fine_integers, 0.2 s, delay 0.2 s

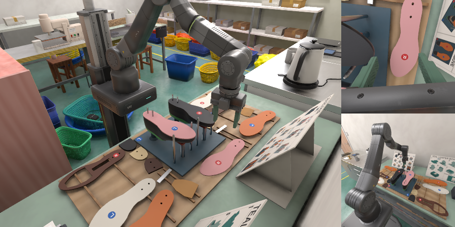R 679 15 171, -1 2 -100, 98 19 0, 67. Base. Camera 997 -575 650, -59 58 -56, 71 70 -3
67860,1530,17057,-19914,-24026,-196,6683,0,0,0

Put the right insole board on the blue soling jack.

70783,3369,9013,-22089,-22075,-335,6683,-7,9,0
